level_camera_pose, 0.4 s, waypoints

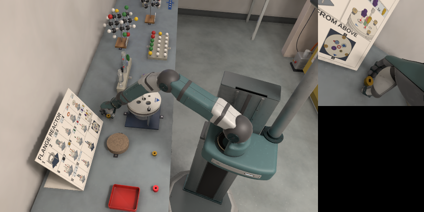R -242 1157 941, 1 100 0, -86 0 51, 38, tips 15 21 125, 21 74 125, 4 74 125. Base. Camera 1173, 4 74 67, 100 -5 0
R440789485501600500414500551038t500500500i500500500m500500500 B500500500

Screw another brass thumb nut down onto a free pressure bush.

R440789485500600500414500551028t500505500i500495500m500495500
